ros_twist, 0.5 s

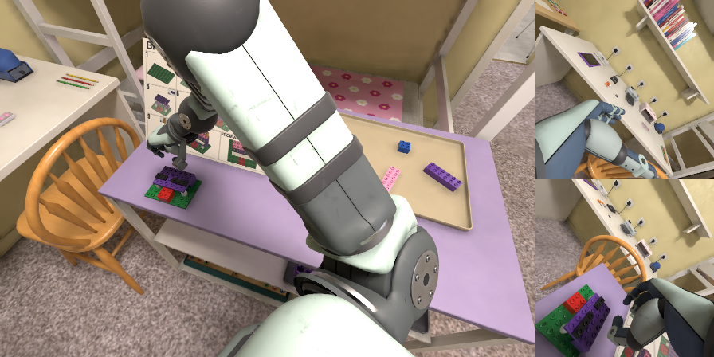R 555 -190 125, 13 0 -99, 91 40 12, 12, tips 14 22 91, 15 57 92, 5 37 62, -8 34 55. L 501 261 257, 78 -62 9, -61 -73 31, 81, tips 13 10 103, 18 -89 104, 3 -89 105, -11 -90 102. Base. Head -47 53. Camera 104 -54 589, 40 -44 -80, -74 -68 0

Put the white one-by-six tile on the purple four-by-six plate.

right_twist: {linear: {x: -0.031, y: -0.038, z: 0.223}, angular: {x: 0.00, y: -0.35, z: 0.00}}
right_gripper: {position: 0.012}
right_thumb: {thumb_x: 0.000, thumb_y: 0.003, thumb_z: 0.000}
right_index: {index_x: 0.000, index_y: -0.002, index_z: 0.000}
right_middle: {middle_x: 0.000, middle_y: 0.000, middle_z: 0.000}
right_ring: {ring_x: 0.000, ring_y: 0.000, ring_z: 0.000}
left_twist: {linear: {x: 0.000, y: 0.000, z: 0.000}, angular: {x: 0.00, y: 0.00, z: 0.00}}
left_gripper: {position: 0.081}
left_thumb: {thumb_x: 0.000, thumb_y: 0.000, thumb_z: 0.000}
left_index: {index_x: 0.000, index_y: 0.000, index_z: 0.000}
left_middle: {middle_x: 0.000, middle_y: 0.000, middle_z: 0.000}
left_ring: {ring_x: 0.000, ring_y: 0.000, ring_z: 0.000}
cmd_vel: {linear: {x: 0.000, y: 0.000}, angular: {z: 0.000}}
head: {pan: 0.00, tilt: 0.00}
